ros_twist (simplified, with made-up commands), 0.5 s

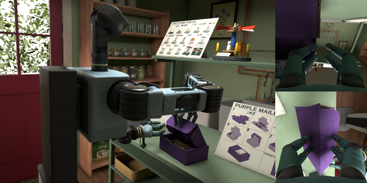R 494 -27 167, -10 1 -99, -99 2 10, 54, tips 18 -33 131, 19 36 131, -19 36 131, -19 -33 131. L 444 93 117, 100 3 1, -3 100 -4, 20, tips 19 19 131, 19 -17 131, -19 -16 131, -19 19 131. Base. Camera -274 -795 518, 53 83 -18, 85 -53 4

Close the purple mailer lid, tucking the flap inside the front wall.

right_twist: {linear: {x: -0.005, y: 0.002, z: -0.009}, angular: {x: 0.00, y: -0.15, z: -0.01}}
right_gripper: {position: 0.036}
right_thumb: {thumb_x: 0.000, thumb_y: 0.000, thumb_z: 0.000}
right_index: {index_x: 0.000, index_y: 0.000, index_z: 0.000}
right_middle: {middle_x: 0.000, middle_y: 0.002, middle_z: 0.000}
right_ring: {ring_x: 0.000, ring_y: 0.000, ring_z: 0.000}
left_twist: {linear: {x: -0.037, y: 0.144, z: 0.009}, angular: {x: 0.00, y: 0.00, z: 0.00}}
left_gripper: {position: 0.018}
left_thumb: {thumb_x: 0.000, thumb_y: -0.004, thumb_z: 0.001}
left_index: {index_x: 0.000, index_y: 0.000, index_z: 0.000}
left_middle: {middle_x: 0.000, middle_y: 0.000, middle_z: 0.000}
left_ring: {ring_x: 0.000, ring_y: -0.002, ring_z: 0.000}
cmd_vel: {linear: {x: 0.000, y: 0.000}, angular: {z: 0.000}}
